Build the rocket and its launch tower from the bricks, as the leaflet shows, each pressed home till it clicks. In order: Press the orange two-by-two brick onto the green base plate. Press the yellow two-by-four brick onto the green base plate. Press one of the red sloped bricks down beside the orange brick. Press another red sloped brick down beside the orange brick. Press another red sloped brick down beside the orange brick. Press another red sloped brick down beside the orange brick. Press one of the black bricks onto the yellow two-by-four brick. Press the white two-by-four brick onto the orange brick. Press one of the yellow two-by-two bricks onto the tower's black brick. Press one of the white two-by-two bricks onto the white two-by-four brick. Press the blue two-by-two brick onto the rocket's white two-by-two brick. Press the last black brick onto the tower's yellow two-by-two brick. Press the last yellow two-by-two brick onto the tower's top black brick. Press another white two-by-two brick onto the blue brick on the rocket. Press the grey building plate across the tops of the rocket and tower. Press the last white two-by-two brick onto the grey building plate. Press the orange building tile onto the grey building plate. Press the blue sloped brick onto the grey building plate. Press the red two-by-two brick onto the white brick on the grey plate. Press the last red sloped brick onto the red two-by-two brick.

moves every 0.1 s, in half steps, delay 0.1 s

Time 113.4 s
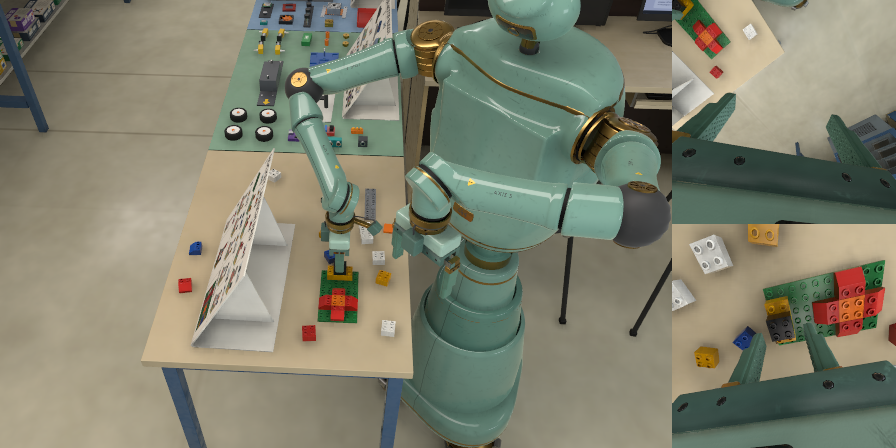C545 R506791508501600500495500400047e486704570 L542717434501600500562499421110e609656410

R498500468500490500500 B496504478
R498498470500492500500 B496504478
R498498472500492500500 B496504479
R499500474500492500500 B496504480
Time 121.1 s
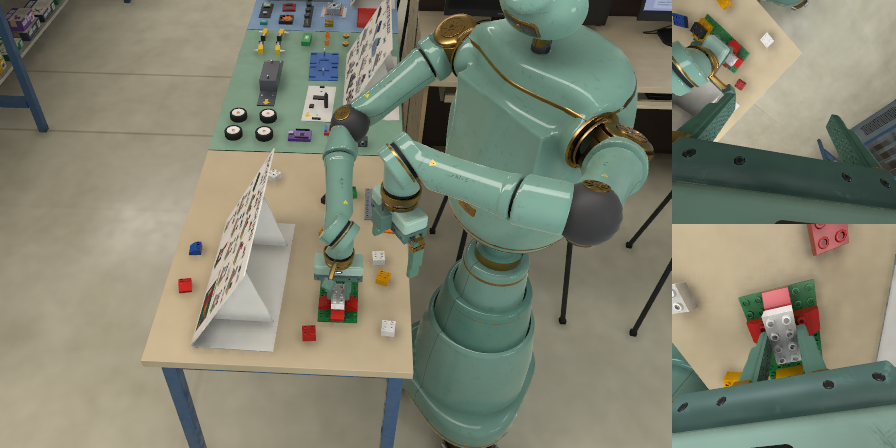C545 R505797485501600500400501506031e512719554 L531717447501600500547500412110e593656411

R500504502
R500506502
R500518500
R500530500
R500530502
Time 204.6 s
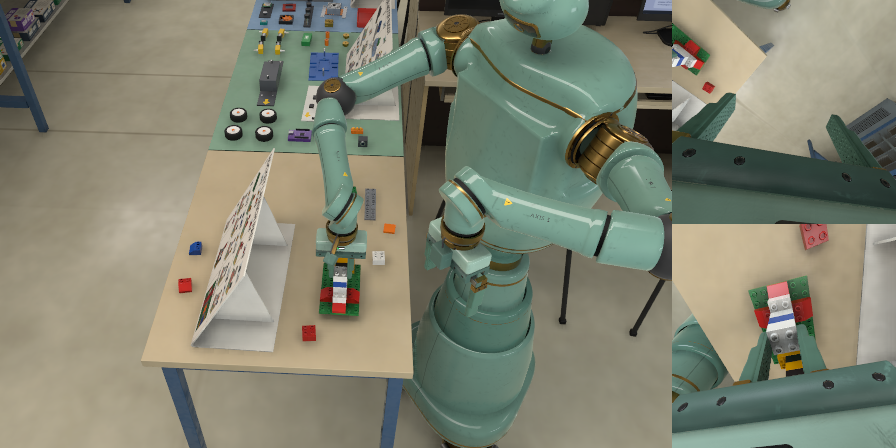C545 R507779487500600499400500506031e504703557 L554717425501600500547500411110e621661399

R504500499
R502498502
R499498504
R496498503
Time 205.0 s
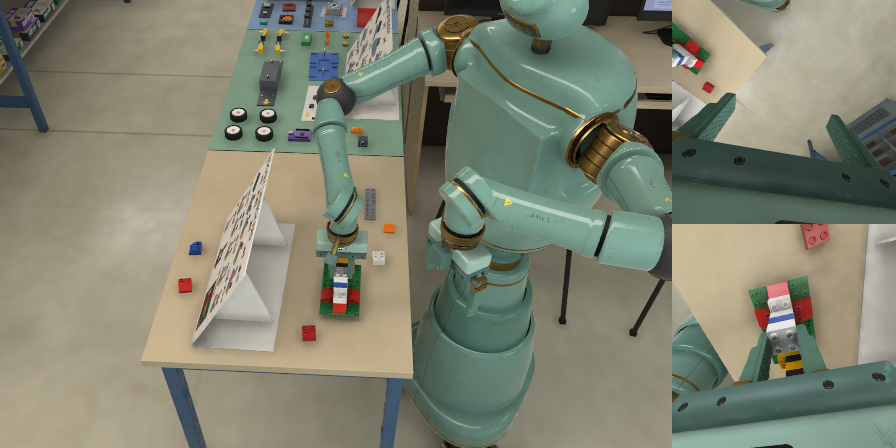C545 R507780488500600499400500506031e504703557 L554717425501600500547500411110e621661399

R498498498
R502498498
R506500499
R504510501
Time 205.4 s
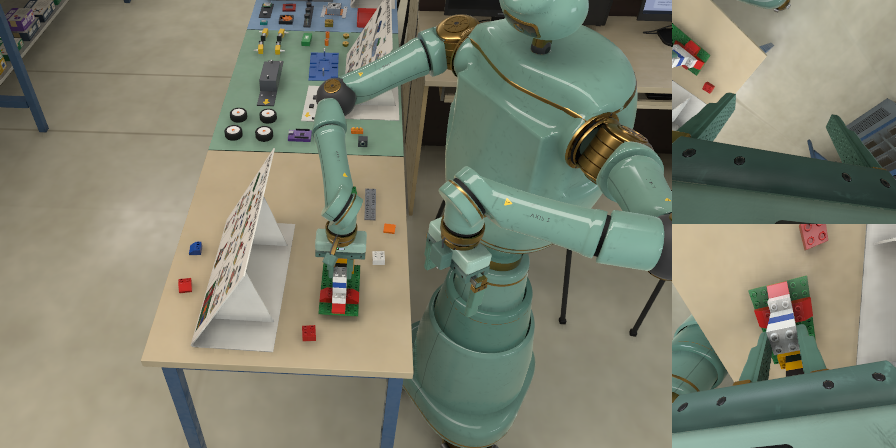C545 R507780487500600499400500507031e504703557 L554717425501600500547500411110e621661399

R500516502
R498512502
hold
R500492500
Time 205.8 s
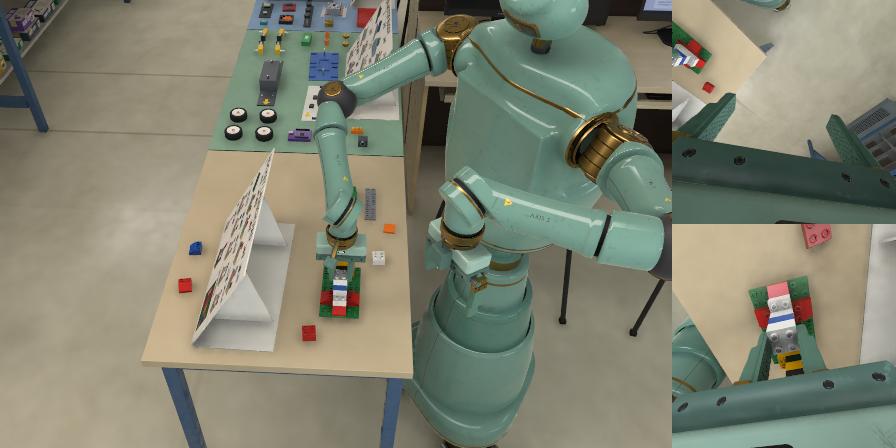C545 R507782488500600499400500506031e504705557 L554717425501600500547500411110e621661399

R500486500
R500488500
hold
hold
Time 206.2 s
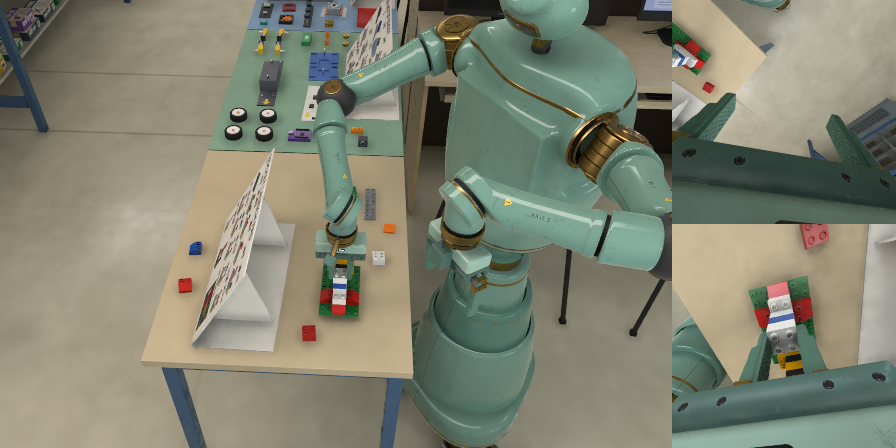C545 R506781487500600499400500507031e504704557 L554717425501600500547500411110e621661399

R502494502
R500492502
hold
R500500502
R502502500
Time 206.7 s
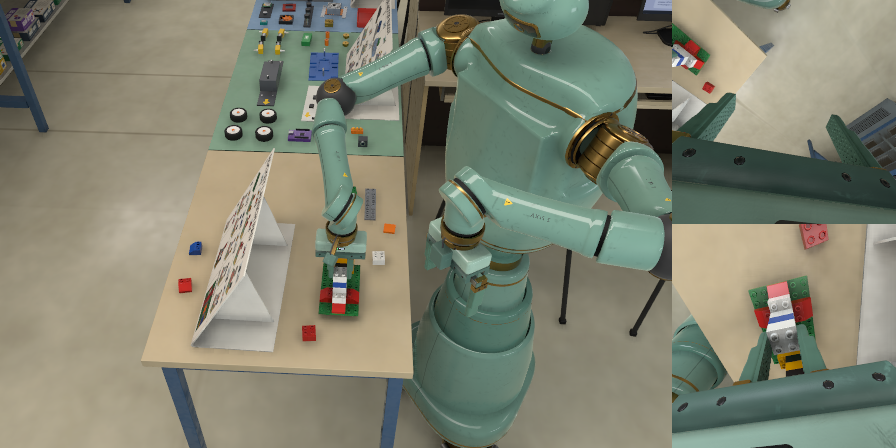C545 R506780488500600499400500506031e504703557 L554717425501600500547500411110e621661399

R504500499
R502498502
R499498504
R496498501
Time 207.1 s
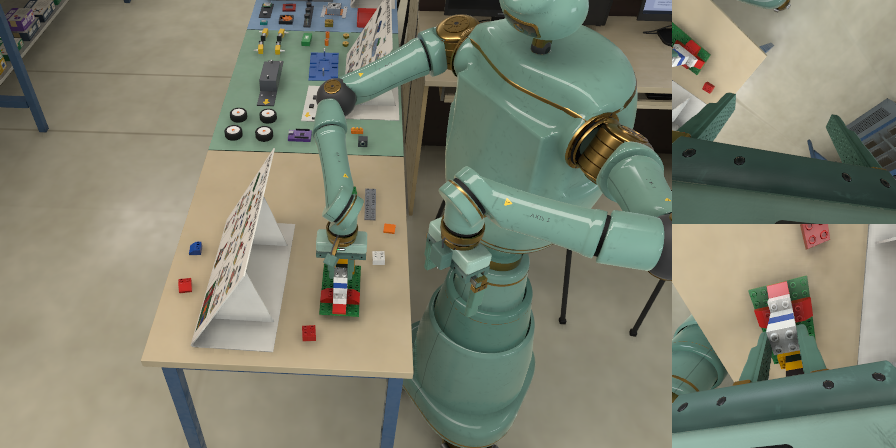C545 R507780488500600499400500506031e504703557 L554717425501600500547500411110e621661399

R499498496
R504498497
R506500501
R503510504
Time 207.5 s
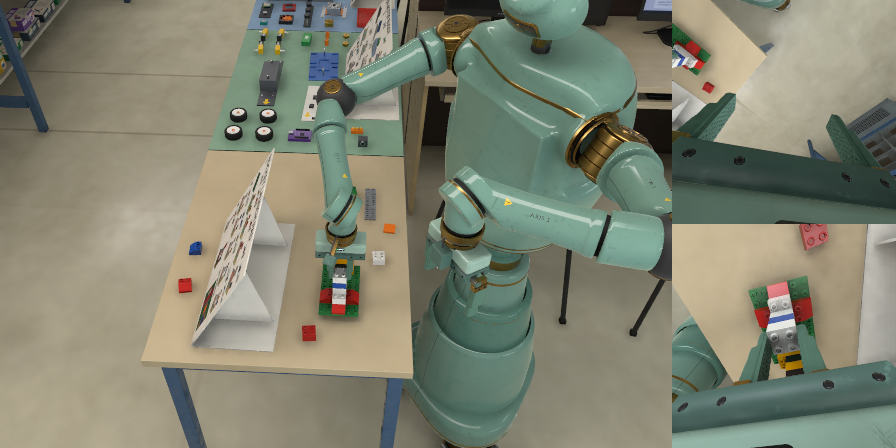C545 R506780487500600499400500506031e504703557 L554717425501600500547500411110e621661399

R498518502
hold
hold
R500492502
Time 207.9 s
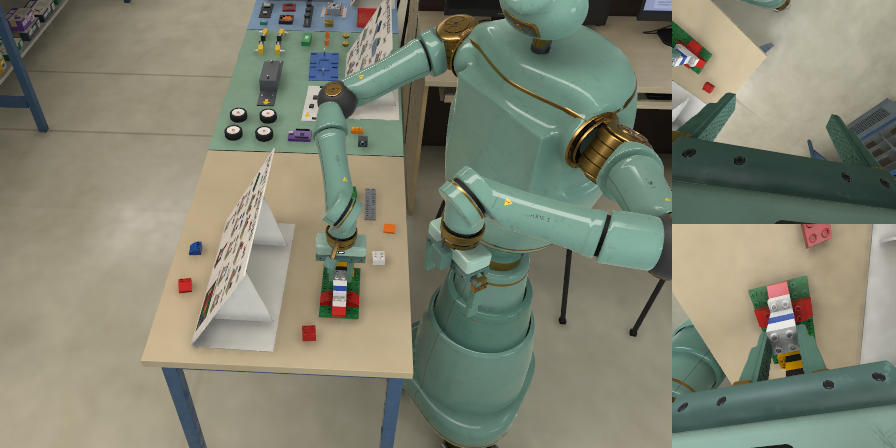C545 R506783488500600500400500506031e504705557 L554717425501600500547500411110e621661399

R500486502
R500488500
hold
hold
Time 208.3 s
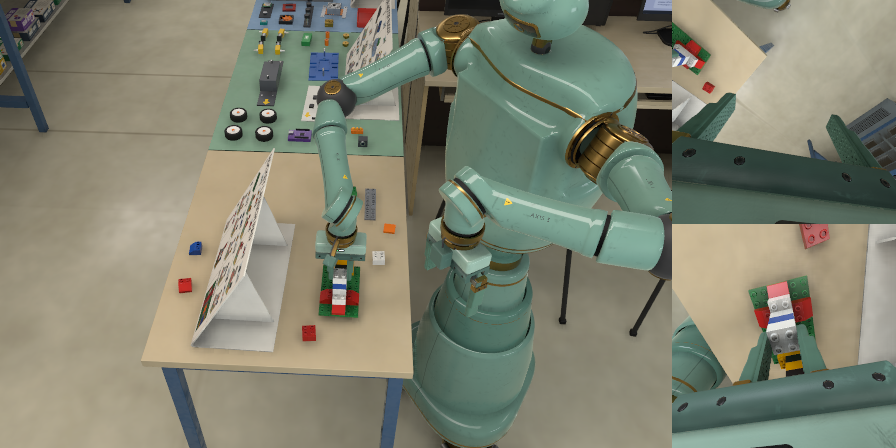C545 R506781488500600499400500507031e504704557 L554717425500600500547500411110e621661399

hold
R500494502
R500492502
hold
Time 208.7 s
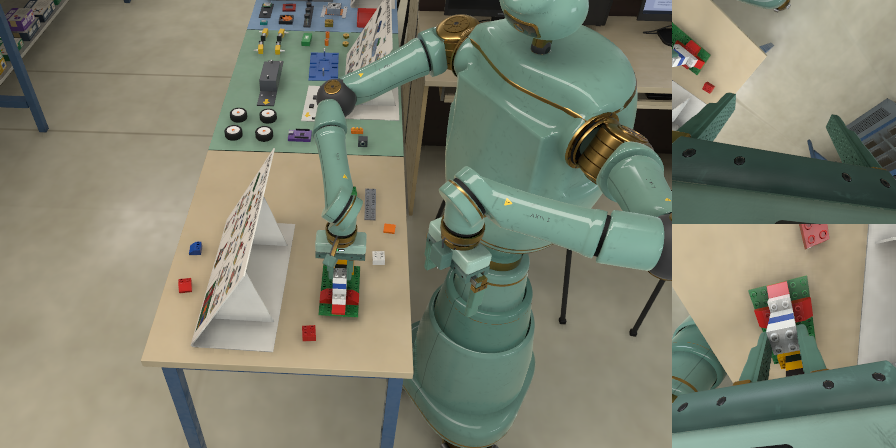C545 R506781488500600499400500506031e504704557 L554717425501600500547500411110e621661399

R502500502
R504502499
hold
R500498502
